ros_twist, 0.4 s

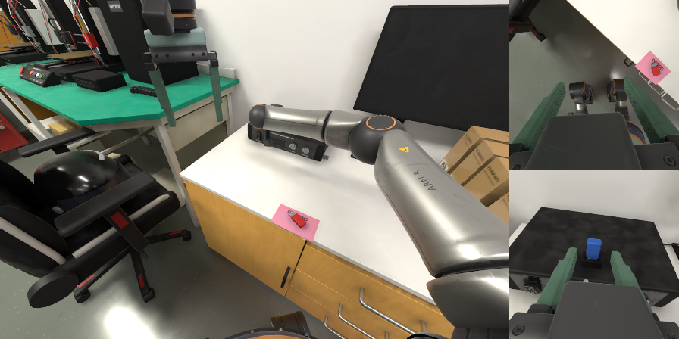R 731 -295 161, 68 -62 -39, -67 -74 1, 46. L 474 10 313, 0 0 -100, 0 -100 0, 80. Camera 122 -21 468, 73 -18 -66, -25 -97 0

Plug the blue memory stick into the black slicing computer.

right_twist: {linear: {x: -0.063, y: 0.054, z: 0.093}, angular: {x: 0.00, y: 0.00, z: 0.00}}
right_gripper: {position: 0.046}
left_twist: {linear: {x: 0.000, y: 0.000, z: 0.000}, angular: {x: 0.00, y: 0.00, z: 0.00}}
left_gripper: {position: 0.080}
